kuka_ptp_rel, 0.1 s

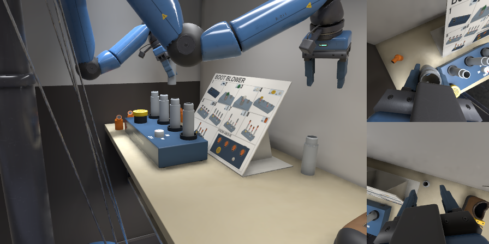R joints 33 31 88 21 -102 -47, 601 -456 273, 40 17 -90, 37 -93 -1, 60. L joints 5 2 128 18 -109 -36, 471 181 259, 34 -27 -90, -64 -77 -1, 40. Torso joints 786. Base. Camera -45 -890 330, 46 86 -24, 88 -47 1

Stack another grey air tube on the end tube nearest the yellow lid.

R: PTP_REL {A1 -0.50, A2 -0.32, A3 -0.55, A4 -0.21, A5 0.97, A6 0.10}
L: PTP_REL {A1 0.27, A2 -2.88, A3 2.93, A4 0.47, A5 -0.21, A6 -0.55}
L: GRIP(31.3)
